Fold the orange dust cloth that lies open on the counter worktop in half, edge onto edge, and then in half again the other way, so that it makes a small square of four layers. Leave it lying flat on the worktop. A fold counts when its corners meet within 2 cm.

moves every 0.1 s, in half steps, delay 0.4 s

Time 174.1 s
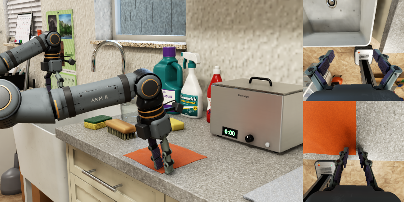C512 R503589470519597518563503423030e415540435 L393569619500600500564500424106e333536569

R493504504499500502493
R490504506
R489504509499500502486
R489504509
R490504508500500500492
R490504508500500500492
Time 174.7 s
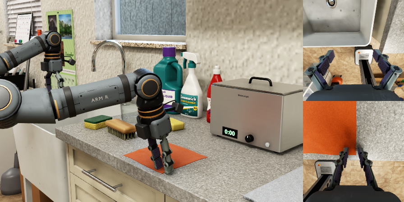C512 R503589470518597518563503423030e415540435 L393569619500600500564500423106e333536569

R492504506500500500494
R493504504
R493506504
hold
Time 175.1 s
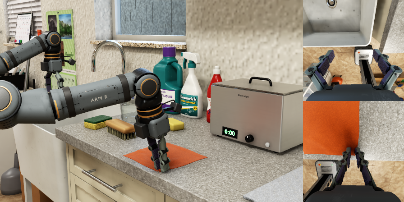C512 R502589472518597518563503423011e414541436 L393569619500600500564500423106e333536569

R495504503500500500490
hold
L498498499
hold
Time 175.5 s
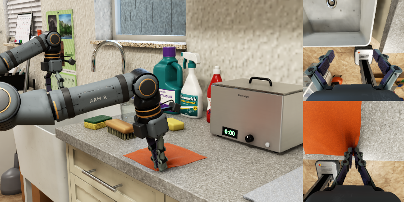C512 R501589473518597518563503423006e414542436 L393569619500600500564500423106e333536569

hold
R497490510498508499500
R496482522495516496500
R498468537489526493500
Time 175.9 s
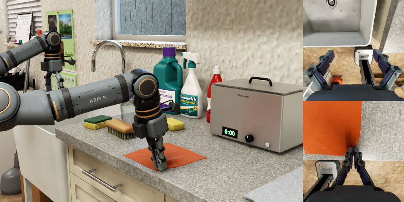C512 R501589473518597518563503423002e414542436 L393569619500600500564500423106e333536569

R496462546486532490500
R497460555482534489500
R497464557480532490500
R495470563476530489500
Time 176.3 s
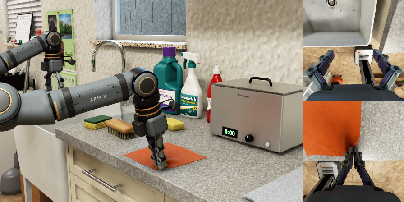C512 R501588474519597516560501420002e414542437 L393569618500600500564500424106e333536569

R488476567474526489500
R472482571472518488500
R461486568472508488500
R453494551475496491500
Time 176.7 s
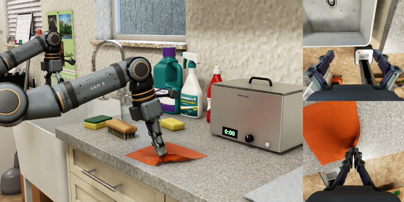C512 R501583483527596503544491411002e413543449 L393569619500600500564500423106e333536569

R456500534483490493500
R470502512490492497500
R487500503
hold
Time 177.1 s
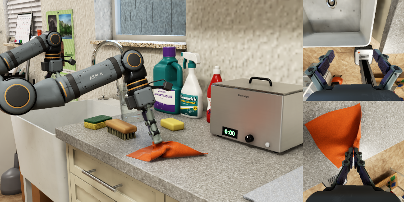C512 R498578497533592480528471409002e410542466 L393569619500600500564500423106e333536568

hold
hold
hold
R489500501497492497500
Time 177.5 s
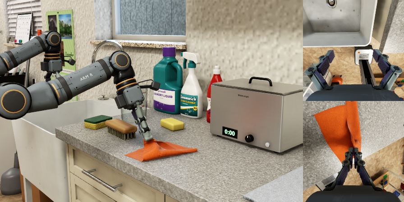C512 R492579502536590475532462413002e405545470 L393569619500600500564500423106e333536568

R482502504495484496500
R473504507493476496500
R469504508491474495500
R471504509491474495500
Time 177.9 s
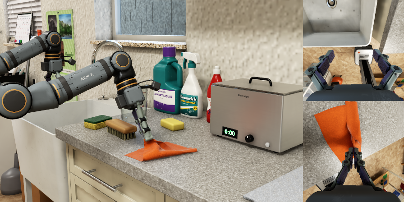C512 R492579502536590475532463413002e406545471 L393569619500600500564500424106e333536569

R475504508493478496500
hold
R494500500498496499500
hold
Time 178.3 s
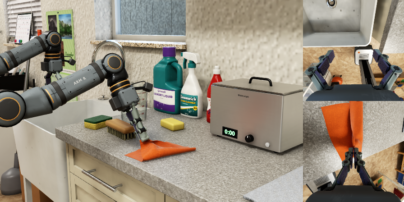C512 R488580503542588476542458419002e401551469 L393569619500600500564500423106e333536568

hold
hold
R489502501497494497500
R481508501495490496500
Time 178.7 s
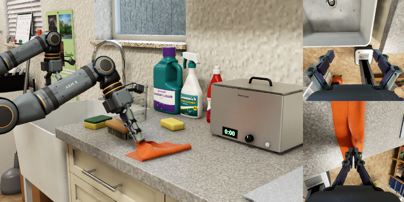C512 R485580504546586478549455425002e397554469 L393569619500600500564500423106e333536569

R475518500493484496500
R472524497493482496500
R474528495495482496500
R479526492499486498500
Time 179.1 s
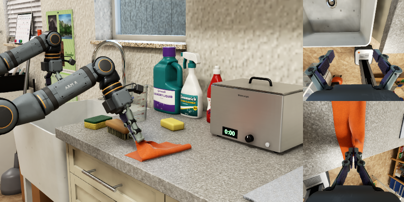C512 R485581504547586478550454427002e397554469 L393569619500600500564500423106e333536568

R487516494
hold
hold
hold
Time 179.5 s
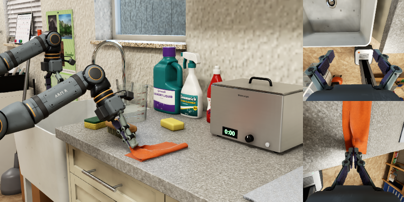C512 R480586504551584480556450435002e390560466 L393569619500600500564500423106e333536569

hold
hold
R501496498
hold
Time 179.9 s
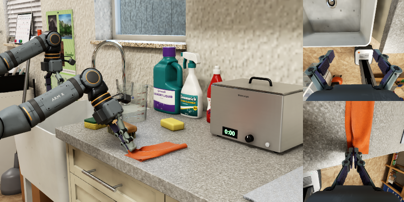C512 R479587504552584481558450435002e388561464 L393569619500600500564500424106e333536569

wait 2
R499498498500500500516
R496494499500500500524
R496484501
R493472504
R495460505
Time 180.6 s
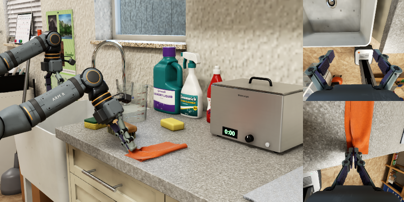C512 R479587504552584481558450435002e389561464 L393569619500600500564500423106e333536569

R495458503
R498470499
hold
hold
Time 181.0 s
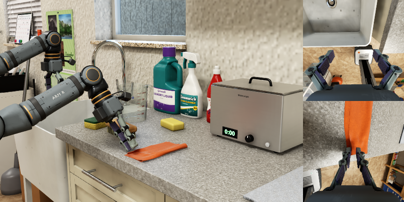C512 R479585504552584481558450435021e389561465 L393569619500600500564500423106e333536569

hold
hold
R499500498505502512496
R501504496510506525495
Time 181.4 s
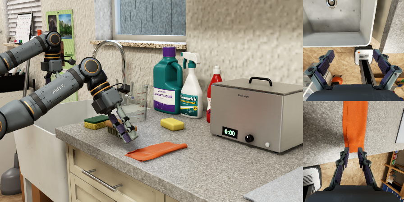C512 R479579504552584481558450435026e390560466 L393569619500600500564500423106e333536569

R504506495514508533500
R504510495515508535500
R502512494515508535500
R500514494515508535500
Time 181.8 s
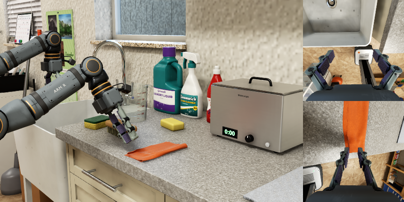C512 R479580504548586482559454434026e391559466 L393569619500600500564500423106e333536569

R500518494518506534500
R500522494519506530500
R500522494518504524500
R499520496516502517500
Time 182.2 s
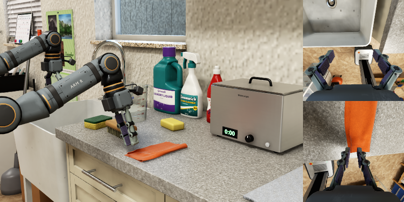C512 R480582504526596489564475427021e401553464 L393569619500600500564500423106e333536569

R499512498512500509500
hold
hold
hold
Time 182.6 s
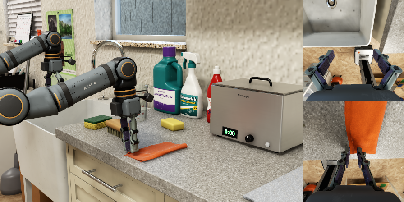C512 R480587503507600500564495424021e407547461 L393569619500600500564500423106e333536568

hold
R498498501499500498489
R498498501499500498479
R496500501
hold
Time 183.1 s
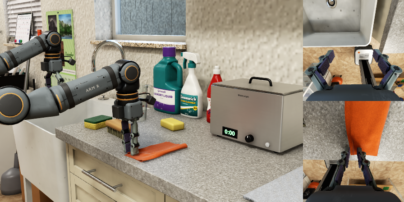C512 R480588503504600503564500423021e409546460 L393569619500600500564500423106e333536568

hold
hold
R500494494
R502490486
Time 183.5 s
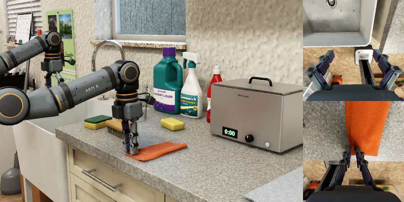C512 R480589503505600503564499423014e408547460 L393569619500600500564500423106e333536568

R503494480
R503500480
R502502486
hold
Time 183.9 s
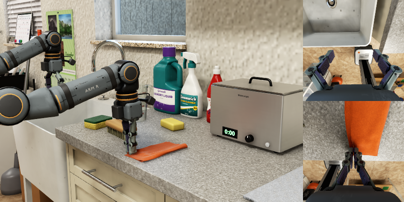C512 R480588502505600503564499423002e408547460 L393569619500600500564500423106e333536568

hold
hold
R496498501500500500516
hold
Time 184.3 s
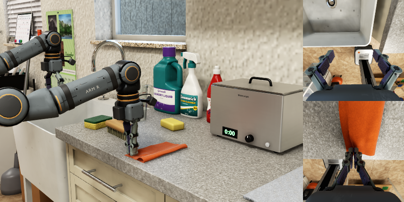C512 R481589499505600503564499424002e409547457 L393569619500600500564500423106e333536568

hold
hold
hold
hold
R498494501
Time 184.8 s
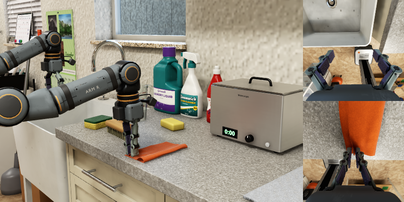C512 R481589499505600503564499424017e409547457 L393569619500600500564500423106e333536569

R496490505501500502500
R492488508501500504500
R486492513
R484498514
R484502514
R487506511
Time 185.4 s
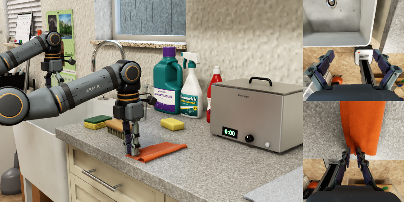C512 R481588500504600503564500424018e409546458 L393569619500600500564500423106e333536569

R492508506
R495506503
hold
hold
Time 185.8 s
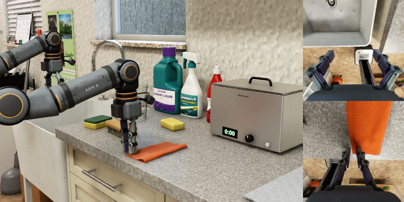C512 R479588503503600503564501424018e408547459 L393569619500600500564500423106e333536568

hold
R498488499
R500478500500506500490
R519474497505532497500
R538480496512562495500
R553486494516580494500
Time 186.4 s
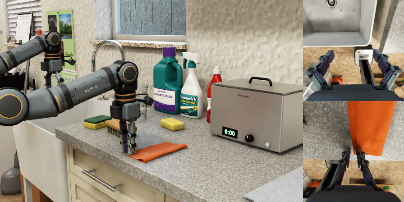C512 R478589503503600503564500424018e408547460 L393569619500600500564500423106e333536568

R556488492517586492495
R555488494515586492500
R555488494515586492500
R555488494517586492500
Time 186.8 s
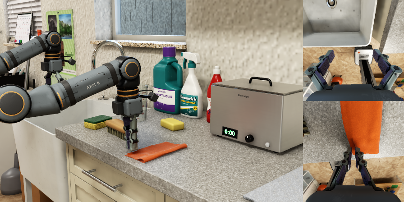C512 R482586503505600505549502413005e410545460 L393569619500600500564500423106e333536569

R553492494515582492500
R547510494510554494500
R536530497505524497500
R519536497
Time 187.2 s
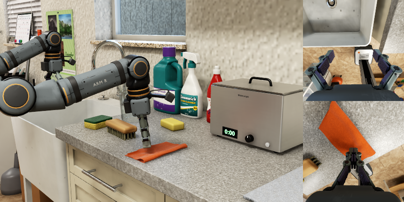C512 R493584502513599510494511401000e413540460 L393569619500600500564500424106e333536568

R504530499
R496516499
hold
R494508498
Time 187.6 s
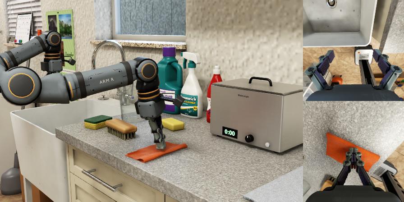C512 R503586502520597510458518411000e417534462 L393569619500600500564500423106e333536568

hold
hold
R490488497500500500510
R483472495498502499521
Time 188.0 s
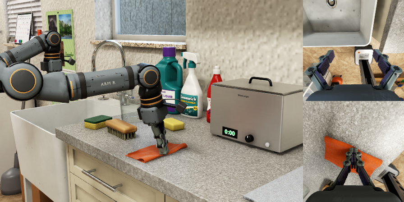C512 R504589502521597511458519411000e417532463 L393569619500600500564500423106e333536568

R461462490490516499500
R434466482480530499525
R411480478475538500500
R404490478475538500504
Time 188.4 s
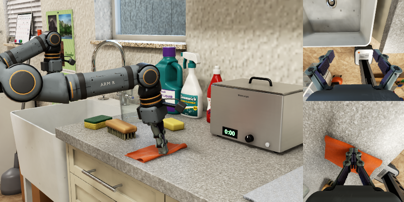C512 R504588502521597511458519411000e417533463 L393569619500600500564500424106e333536569

R418498482479532501500
R437500487485522502500
R463500490491512502500
R483498495
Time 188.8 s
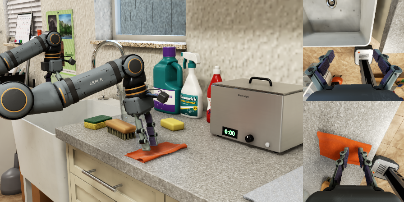C512 R492583498523597495442509419029e411543460 L393569619500600500564500424106e333536569

R492498498
hold
hold
R494506509499500502500
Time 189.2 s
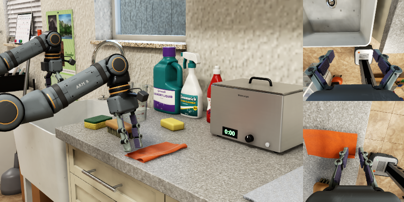C512 R481583496521596484432503427031e404551461 L393569619500600500564500423106e333536569

R488514515
R482518520
R481520518
R484522512
R490522506
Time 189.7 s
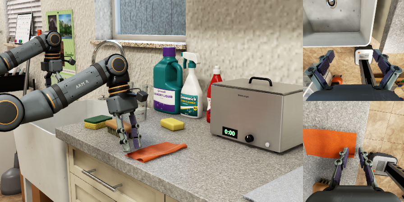C512 R481584496521597484431502427031e404551461 L393569619500600500564500423106e333536568

hold
R496506499
hold
hold
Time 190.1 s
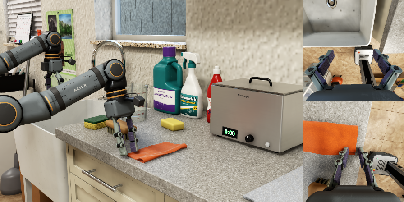C512 R478588500520597483431502427031e402552463 L393569619500600500564500423106e333536568

R498506499
hold
R499504502502500501492
R503504505
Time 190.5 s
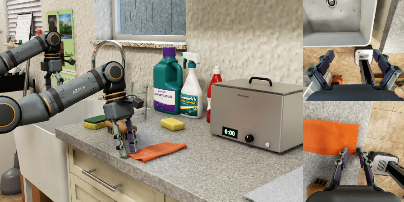C512 R478589500521596484431502427031e401552463 L393569619500600500564500423106e333536569

R504504507502500501485
R504504507
R503504505499500502492
R503504503
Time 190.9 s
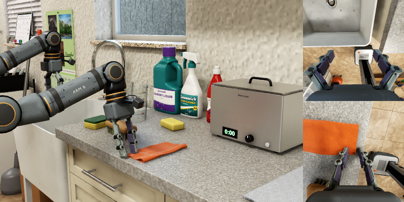C512 R478589500520597484431502427030e401552464 L393569619500600500564500423106e333536569

R503504503500500500495
R501506502
hold
R500506500
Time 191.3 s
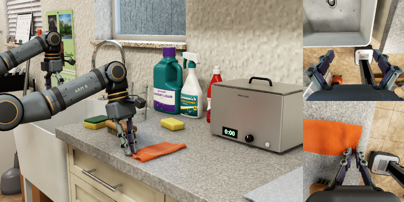C512 R479589502520597484431502427007e402551465 L393569619500600500564500424106e333536569

hold
hold
hold
R504484499504508499500
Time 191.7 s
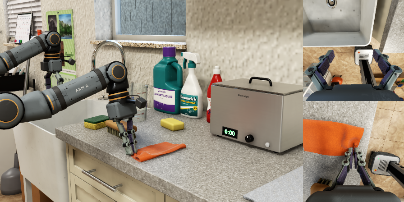C512 R480589503521597484431503427003e402550466 L393569619500600500564500423106e333536569

R512468501507512498500
R528446510512512493500
R537438518513506489500
R537442525512502487500
R531460525509500490500
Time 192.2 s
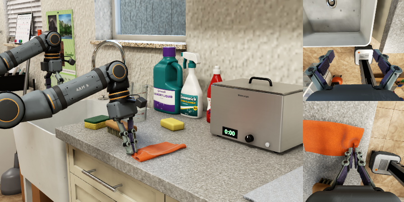C512 R481588503520597485429504429003e403550466 L393569619500600500564500423106e333536569

R518480517
hold
R500496500
R498496499501500498500
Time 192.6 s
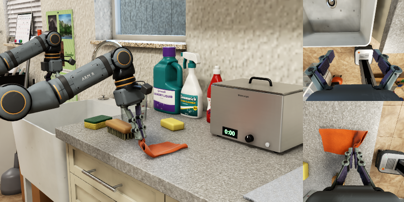C512 R488578507526596492427514433003e407546467 L393569619500600500564500424106e333536568

hold
R502494507501502496500
R513486520504504495500
R529484537506506491500
